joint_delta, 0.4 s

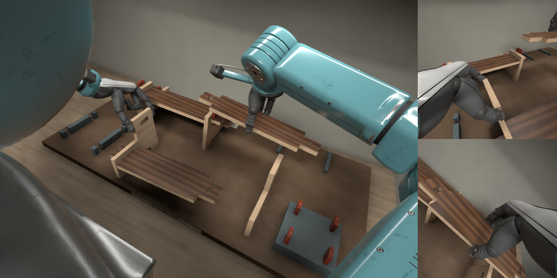R joints 109 31 -90 101 65 -80 72, 564 -100 196, 2 1 -100, 100 2 2, 58, tips 20 6 125, 21 79 126, 4 79 127. L joints 113 69 -117 123 64 -29 82, 487 185 122, 0 -61 -80, -100 0 0, 46, tips 16 -4 125, 16 -84 125, 7 -45 62. Torso joints 296. Camera 67 -211 547, 69 32 -65, 48 -87 8

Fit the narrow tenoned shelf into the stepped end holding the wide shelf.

R508410511592495404674485t500531496i499479496m500488498 L492496497496491502503485t496470497i502528495m500500500
